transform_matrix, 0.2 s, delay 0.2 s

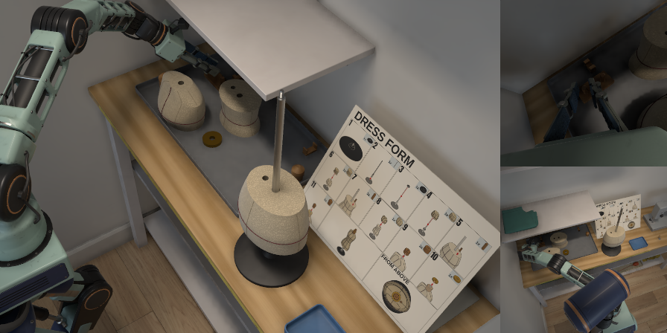R 705 354 48, 67 -29 -68, -39 -92 0, 25. Base. Camera 22 -837 1168, 38 54 -75, 83 -56 1
matrix: 0.625 -0.392 0.675 0.705 -0.268 -0.920 -0.286 0.354 0.733 -0.002 -0.680 0.048; gripper: 0.025
base: 0.000 0.000 0.000

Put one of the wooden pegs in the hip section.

matrix: 0.626 -0.391 0.675 0.705 -0.268 -0.920 -0.285 0.354 0.732 -0.002 -0.681 0.047; gripper: 0.000
